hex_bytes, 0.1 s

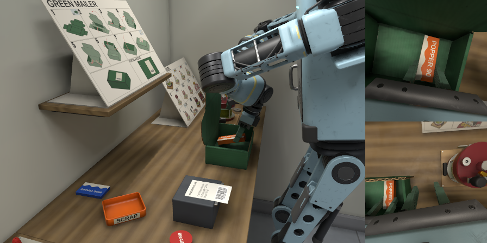R 199 403 1182, -25 97 8, 15 -4 99, 40. L 213 486 1020, -32 94 11, 32 0 95, 39. Base. Camera 1286, -1 38 93, 100 2 0

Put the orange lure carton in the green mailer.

800800800800800800A367DD804864800800800AA5800800800
